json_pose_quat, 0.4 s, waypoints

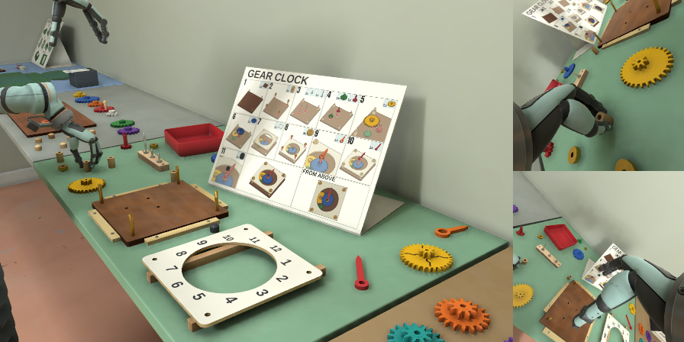R 405 -7 359, 0 0 -100, 100 0 0, 81, tips 13 -10 103, 18 89 104, 3 90 105. L 435 201 22, 0 0 -100, -84 54 0, 12, tips 12 -25 105, 18 -49 106, 3 -49 105. Base. Camera 132 -1080 461, 51 78 -36, 83 -55 -2
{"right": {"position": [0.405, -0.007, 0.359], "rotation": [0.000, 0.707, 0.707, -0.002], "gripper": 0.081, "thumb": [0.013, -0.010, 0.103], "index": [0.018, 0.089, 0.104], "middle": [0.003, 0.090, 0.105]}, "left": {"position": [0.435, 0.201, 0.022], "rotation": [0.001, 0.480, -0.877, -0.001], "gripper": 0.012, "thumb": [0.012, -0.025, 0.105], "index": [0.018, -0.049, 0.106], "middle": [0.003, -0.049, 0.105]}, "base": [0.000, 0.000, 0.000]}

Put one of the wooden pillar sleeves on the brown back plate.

{"left": {"position": [0.432, 0.183, 0.035], "rotation": [0.001, 0.479, -0.878, -0.001], "gripper": 0.000, "thumb": [0.013, -0.032, 0.103], "index": [0.018, -0.044, 0.105], "middle": [0.004, -0.048, 0.105]}}
